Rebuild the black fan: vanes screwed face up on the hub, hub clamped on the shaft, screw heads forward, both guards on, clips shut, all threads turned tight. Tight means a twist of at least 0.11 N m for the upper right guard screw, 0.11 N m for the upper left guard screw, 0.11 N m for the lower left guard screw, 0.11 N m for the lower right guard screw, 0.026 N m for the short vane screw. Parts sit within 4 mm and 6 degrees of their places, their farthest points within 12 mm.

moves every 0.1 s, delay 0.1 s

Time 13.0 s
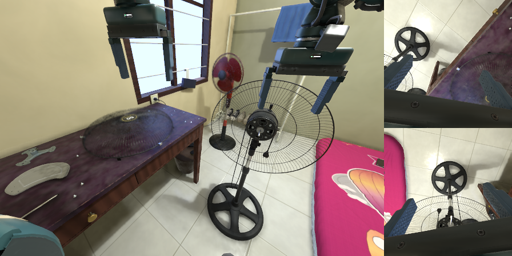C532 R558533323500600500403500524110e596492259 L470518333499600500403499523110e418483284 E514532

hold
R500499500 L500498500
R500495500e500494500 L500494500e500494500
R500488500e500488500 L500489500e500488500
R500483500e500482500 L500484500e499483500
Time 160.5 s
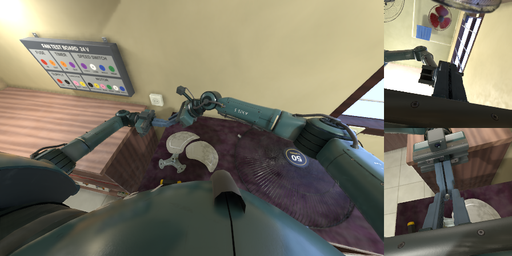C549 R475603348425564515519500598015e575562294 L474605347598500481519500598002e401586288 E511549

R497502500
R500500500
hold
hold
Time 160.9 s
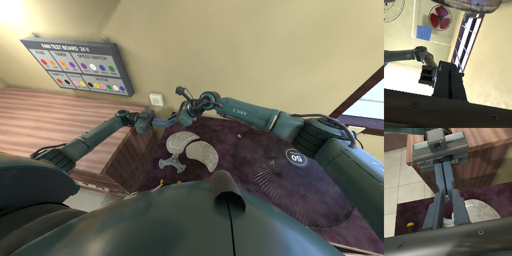C549 R474603349425564515519500598015e574562294 L474605347598500481519500598002e401586288 E511549

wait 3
R502501499
R503501498
hold
hold
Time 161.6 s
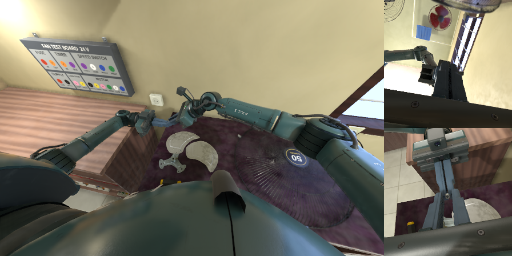C549 R475604348425564515520500598015e575562294 L474605347598500481519500598002e401586288 E511549

hold
R500500500500500500492
hold
hold
hold
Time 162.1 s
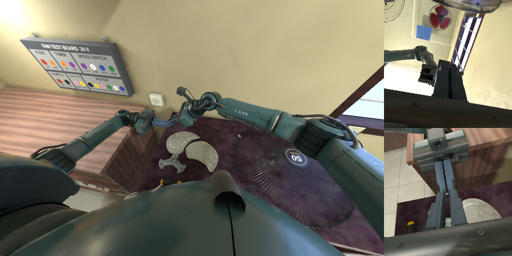C549 R475604348425564515520500598008e575562294 L474605347598500481519500598002e401586288 E511549

hold
R500499500500500500497
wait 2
R500500500
L500501500500500500518
hold
L500500500
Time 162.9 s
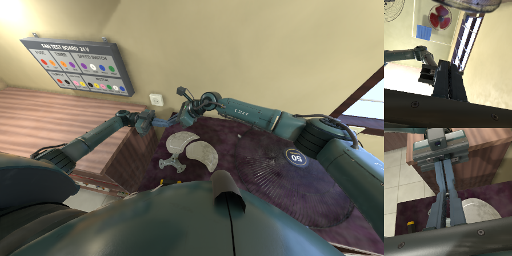C549 R475604348425564515519500598008e575562294 L474605347598500481519500598003e401586288 E511549

hold
hold
hold
B499501504
B496506517
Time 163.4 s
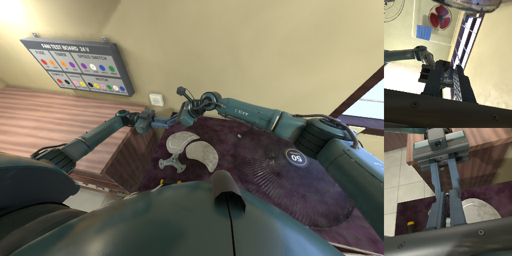C549 R475604348425564515520500598008e575562294 L474605347598500481519500598020e401586288 E511549

B492512534
B489517550
B486520561
B484522567
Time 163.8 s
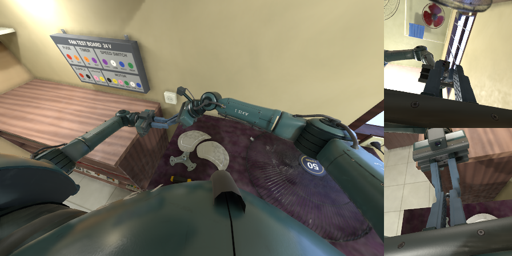C549 R475604348425564515519500598008e578562293 L474605347598500481519500598020e404586290 E511549

B484522566
B486520561
B489516550
B492511535
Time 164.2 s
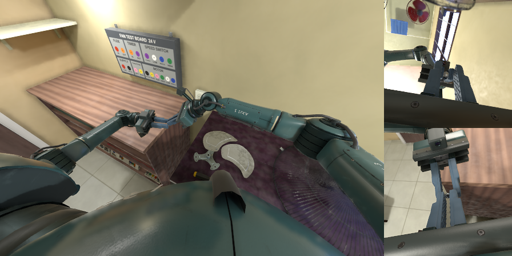C549 R475604348425564515519500598008e578562293 L474605347598500481519500598020e404586290 E512549

B496505516
hold
hold
hold
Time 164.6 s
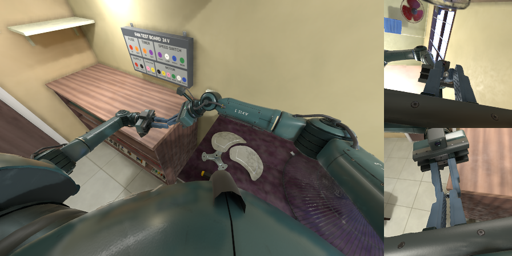C549 R475604348425564515520500598008e575562294 L474605347598500481519500598020e401586288 E512549

hold
hold
hold
R510498499504496499500 L487500502501500500503e501502498
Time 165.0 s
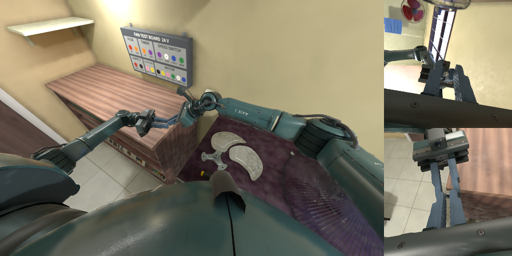C549 R475604348425564515520500598008e575562294 L474605347598500481519500598020e401586288 E511549

R520499498509492498500 L475500505503499501500e498501498
R528508498511485495500 L473502506511497505500
R531519498512479491500 L478504506522495510500
R533524499511475489500 L481505506528494513500
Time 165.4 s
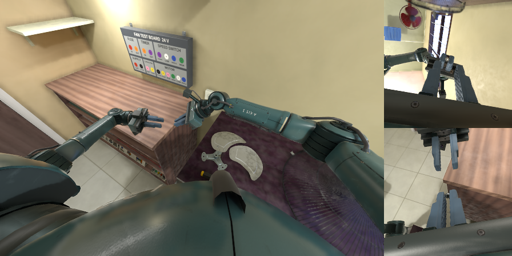C549 R484605347426566511503487599008e580563292 L465606349598507484517490598023e399586286 E511549

R533526498511474488500 L483504507531493513500
R533526498511474487500 L485504508531494514500
R533525498511473487500 L486504509531495515500e479486485
R533524499511473487500 L486503510530497517500
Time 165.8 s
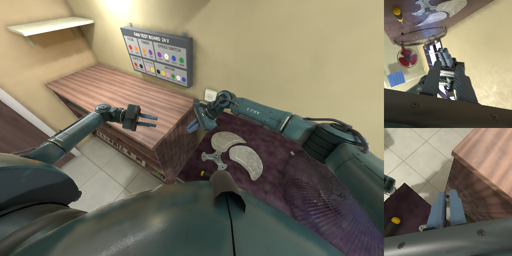C549 R496615347436577498469476592008e581564292 L459607352596527499514455588023e390582280 E511549

R533525499511473487500 L487503512529498518500
R534525500511473487500 L488502514528500520500
R534525501511474487500 L489503515527502521500
R535524501512474487500 L489503515525505523500
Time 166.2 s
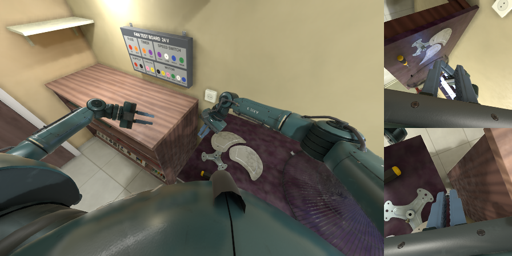C549 R512626346456589489428473564008e579563293 L453609357584550520531425559023e384576276 E511549

R535524501511473487500 L489503515523506524500
R535524501511473487500 L489502515520508526500
R534524502511474488500 L488502514518510527500
R534523502511474488500 L487502514518510528500
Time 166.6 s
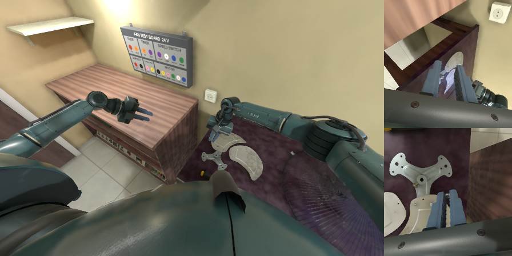C549 R527637347478597491405481527008e580562293 L448610364565569531563428528023e382571277 E511549

R532523502510473488500 L487502514518510529500
R524524502508473489500 L487502514517511529500
R516526501505474491500 L487501515517511529500e502491510
R506527501502480494500 L487500516517510529500
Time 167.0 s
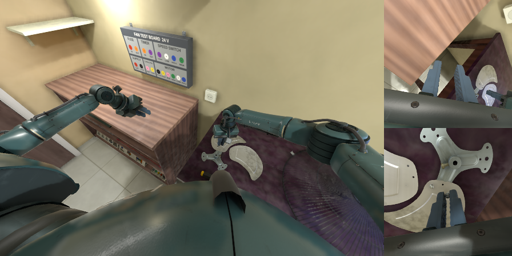C549 R538645347495600498401494491008e582563292 L443610369542581541588452504023e382568281 E511549

R502525500501487497500 L487499515517510528500
R500516499 L489499512514509523500
R500506500 L492499510511507518500
L496499506506503510500
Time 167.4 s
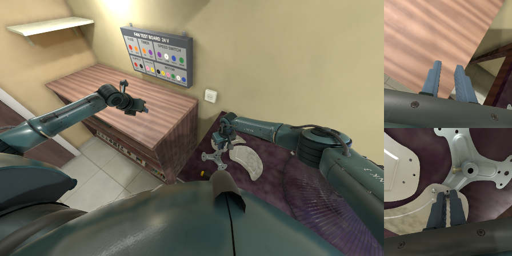C549 R540655347500600500405500470008e577567292 L438610376516580558598494482023e383566284 E511549

hold
hold
hold
R501504500
R501507500
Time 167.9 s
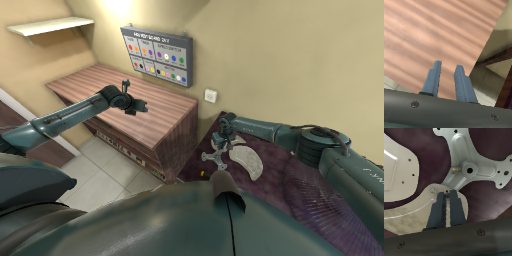C549 R540656347500600500404500471008e577568292 L437610377512579560598500480023e384566285 E511549

R501506500
hold
hold
hold
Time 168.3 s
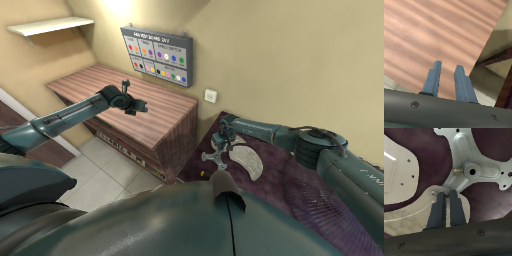C549 R540658348500600500404500471008e576569291 L437610376512579560598500480023e384566285 E511549

R499502501
R499503501
R499504501
R500503501500503500500
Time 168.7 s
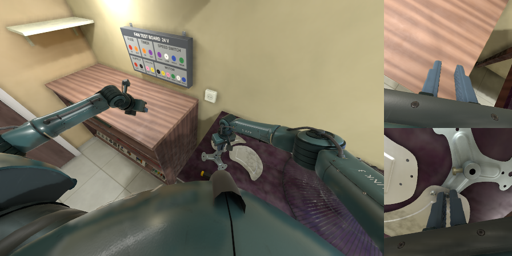C549 R540658348500600500404500471008e575569291 L437610376512579560598500480023e384566285 E511549

R500502500500522500500
R500500500500543500500
R501500500500553500500
R501500500500556500500
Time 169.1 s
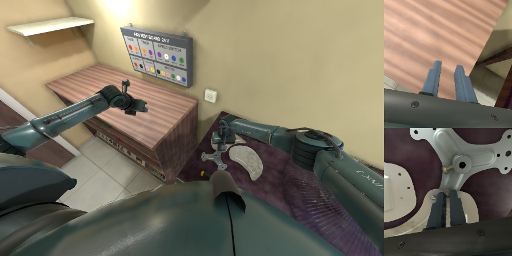C549 R540659348500600500401500511008e575570291 L437610376512579560598500480023e384566285 E511549

R501500500500556500500
R500500500500552500500
R500500500500534500500
hold
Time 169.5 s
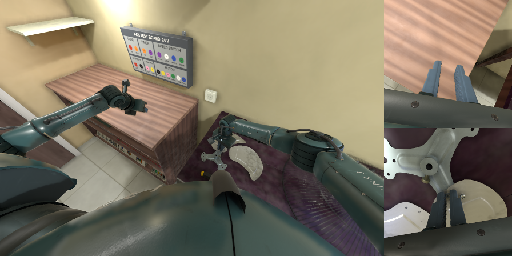C549 R540659348501600500436500577008e575571291 L437610376512579560598500480023e384566285 E511549

hold
hold
R500501500500522500500
R500502499500544500500
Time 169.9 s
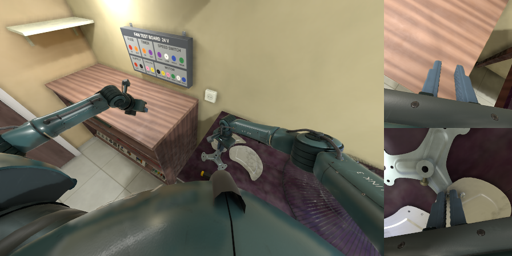C549 R540659348500600500442500581008e575571291 L437610376512579560598500480023e384566285 E511549

R500502499500554500500
R500502499499554500500
R500503499499555500500
R500502499500555500500
